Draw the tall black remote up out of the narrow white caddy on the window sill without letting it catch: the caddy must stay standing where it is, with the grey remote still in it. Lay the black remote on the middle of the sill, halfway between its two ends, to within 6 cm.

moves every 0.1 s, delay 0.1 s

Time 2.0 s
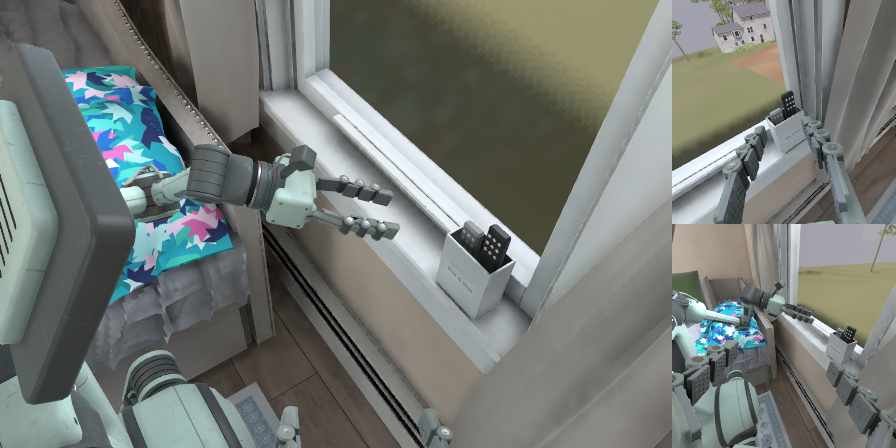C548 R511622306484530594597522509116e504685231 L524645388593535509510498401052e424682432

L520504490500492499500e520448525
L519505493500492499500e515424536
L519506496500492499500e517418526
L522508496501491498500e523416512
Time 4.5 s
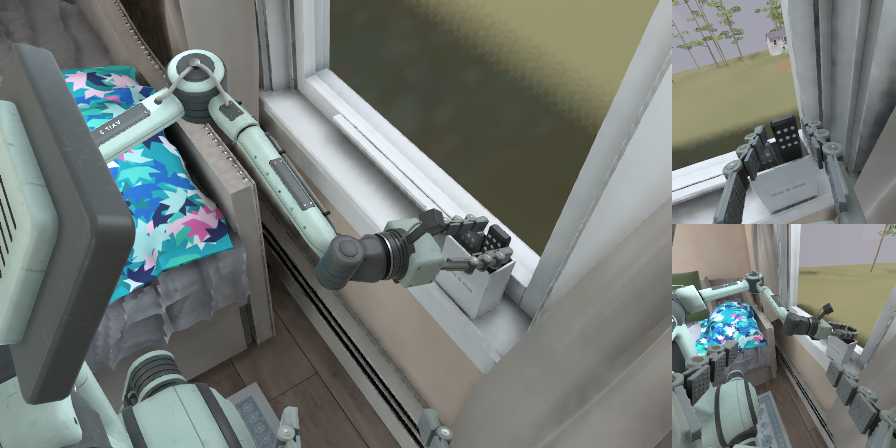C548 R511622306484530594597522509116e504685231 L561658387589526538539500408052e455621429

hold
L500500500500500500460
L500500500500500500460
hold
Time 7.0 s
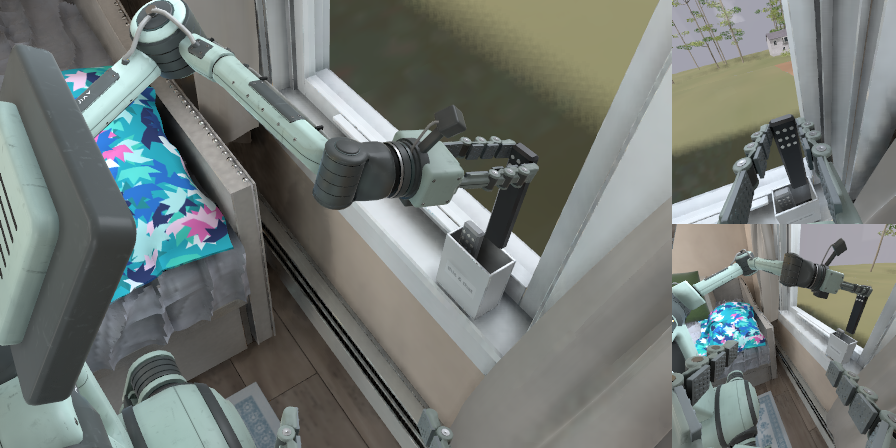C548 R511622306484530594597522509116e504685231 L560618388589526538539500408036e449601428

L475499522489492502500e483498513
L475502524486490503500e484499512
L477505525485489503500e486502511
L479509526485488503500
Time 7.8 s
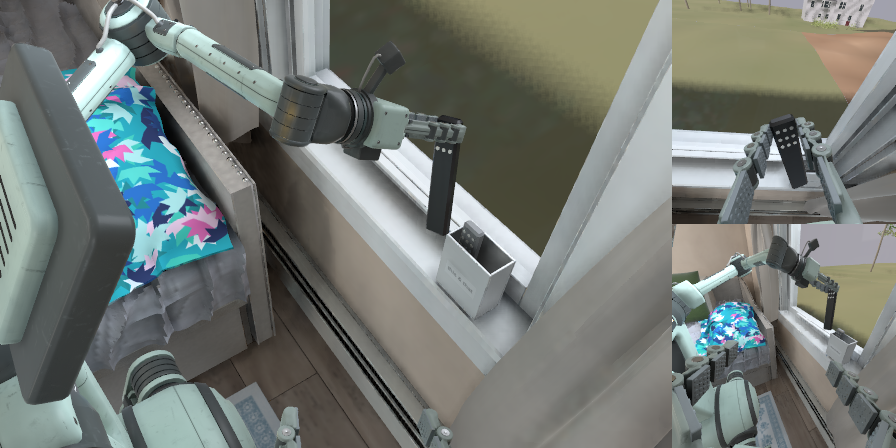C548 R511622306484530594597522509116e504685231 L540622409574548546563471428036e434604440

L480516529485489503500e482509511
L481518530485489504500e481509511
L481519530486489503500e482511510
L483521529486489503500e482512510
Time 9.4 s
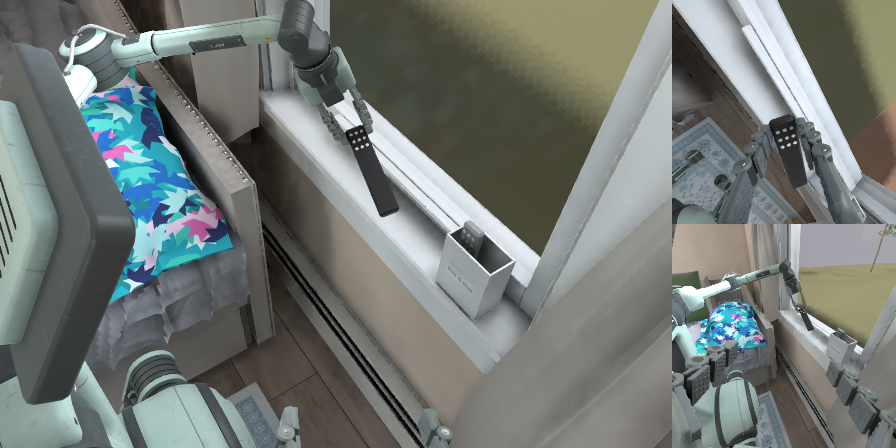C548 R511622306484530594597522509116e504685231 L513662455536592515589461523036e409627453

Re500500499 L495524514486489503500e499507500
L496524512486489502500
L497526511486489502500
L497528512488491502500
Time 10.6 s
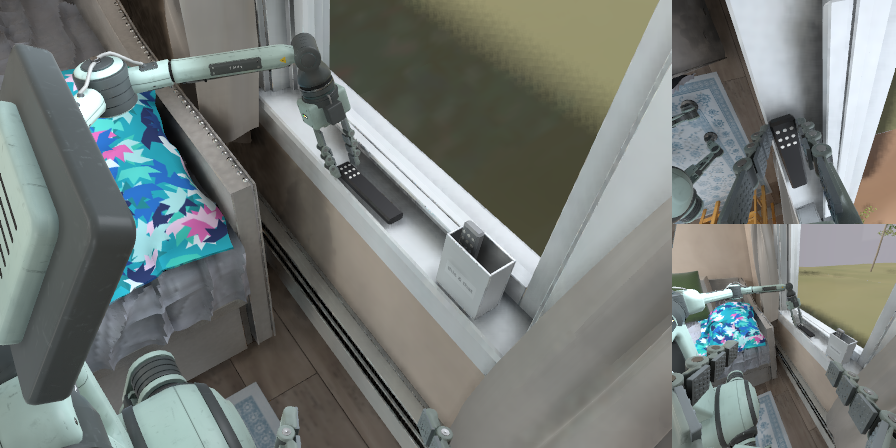C548 R511622306484530594597522509116e504685231 L510693467529595490580482557036e410639453

hold
L500500500
hold
L500500500499500500510
hold
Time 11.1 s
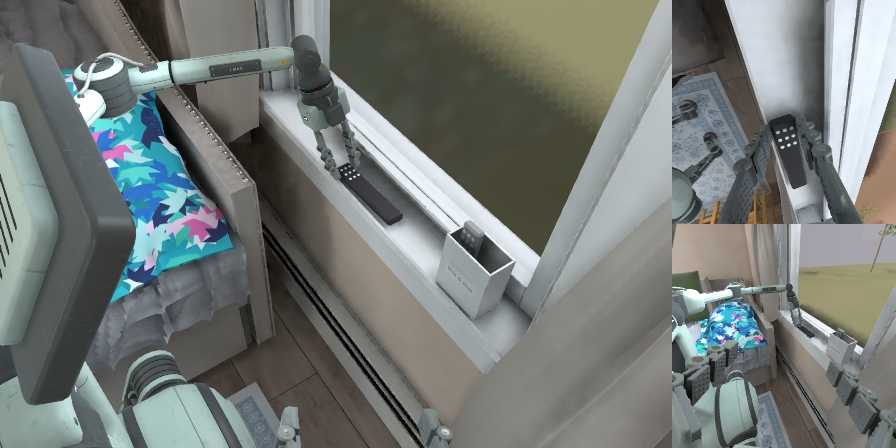C548 R511622306484530594597522509116e504685231 L510693467529595490580482557036e410639453

hold
hold
hold
hold
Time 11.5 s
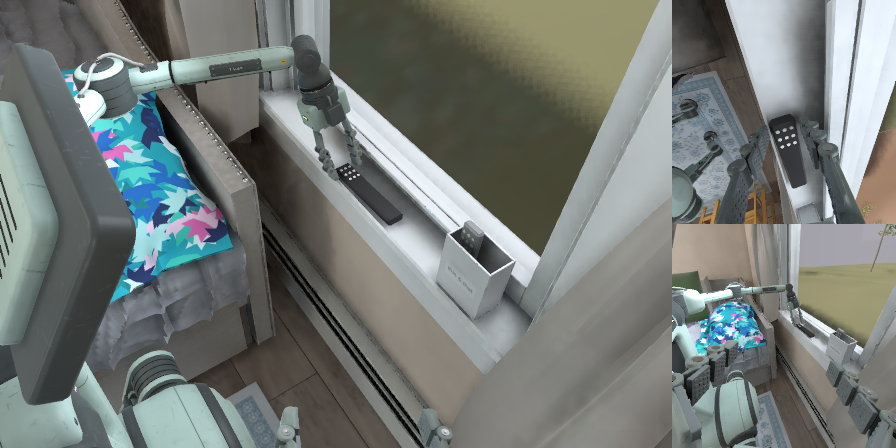C548 R511622306484530594597522509116e504685231 L510693467529595489580482557046e410639453

L500499500
L498494500
L495488501
L490479501
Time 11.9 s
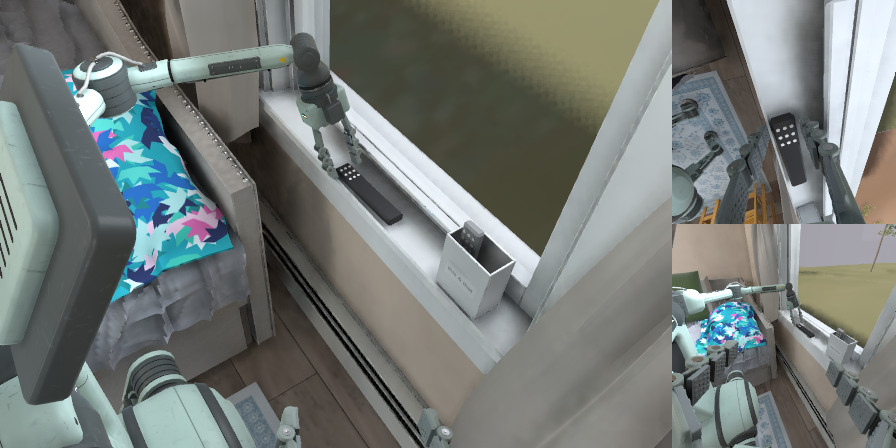C548 R511622306484530594597522509116e504685231 L509691467529595489580482557046e409639453

L484472499500500500536
L475469493
L468471488
L468477486
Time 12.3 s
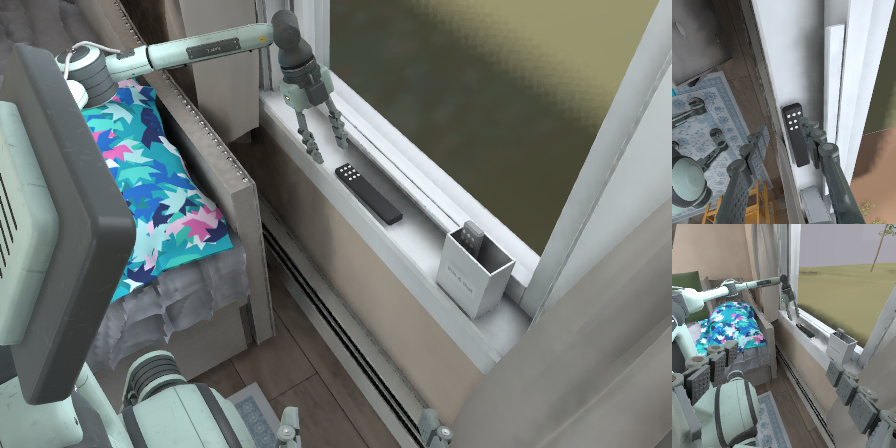C548 R511622306484530594597522509116e504685231 L500679465529595490580482557046e402635454

L471486486
L478492488
L486496492
L493499496
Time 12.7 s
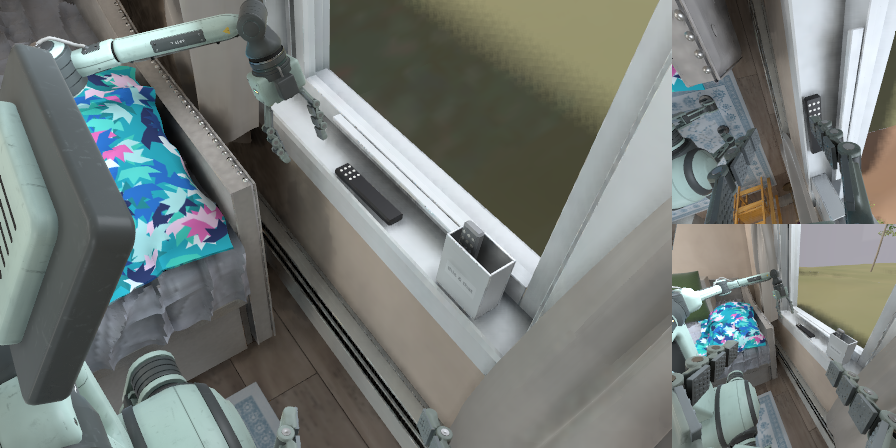C548 R511622306484530594597522509116e504685231 L489673459530595490580481557080e389633455

hold
L500500500
hold
hold
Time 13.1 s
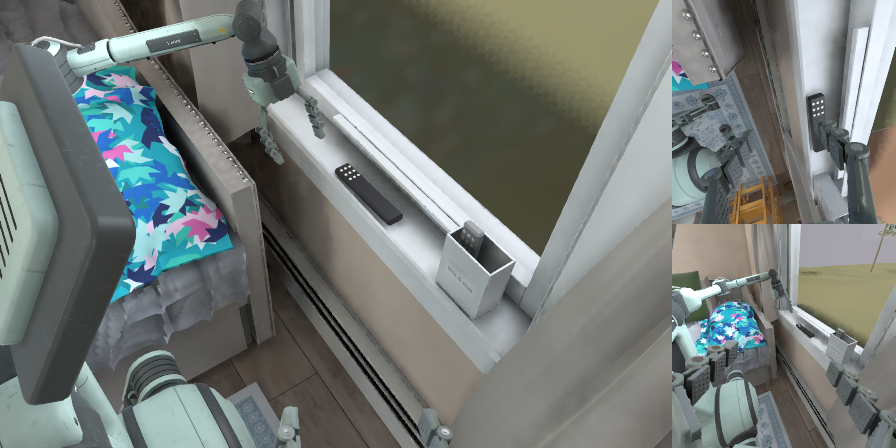C548 R511622306484530594597522509116e504685231 L488673459529595489580482557082e388633454

hold
hold
hold
hold
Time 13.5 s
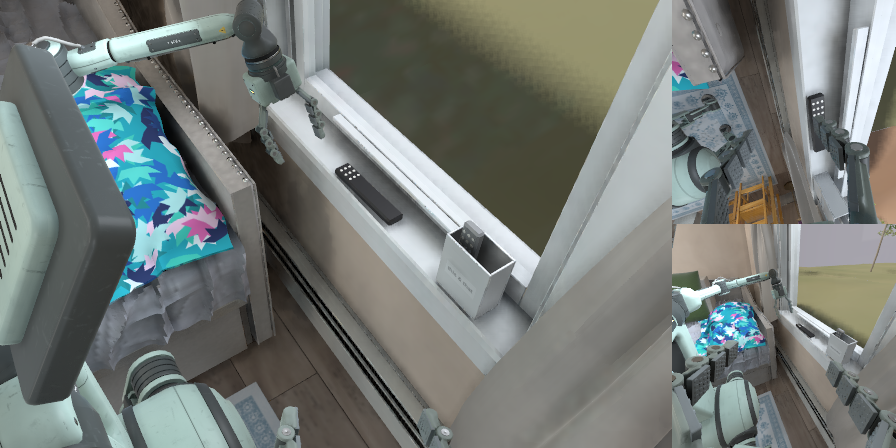C548 R511622306484530594597522509116e504685231 L488673459529595489580482557082e388633454

hold
hold
hold
hold
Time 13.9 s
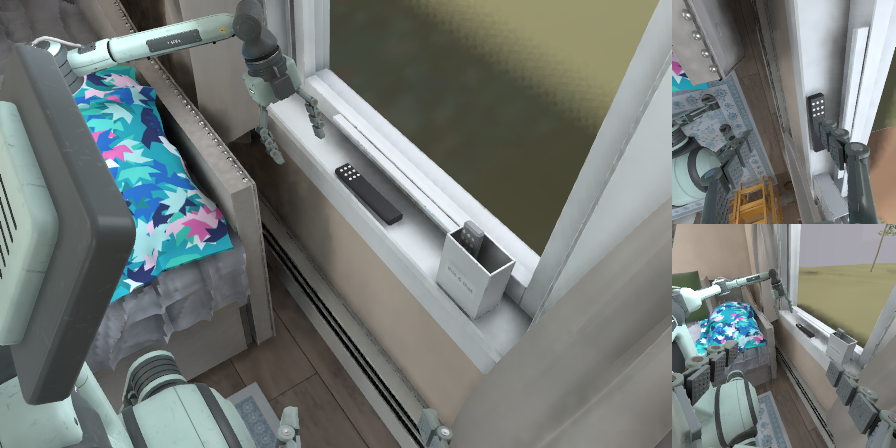C548 R511622306484530594597522509116e504685231 L488673459529595489580482557082e388633454

done
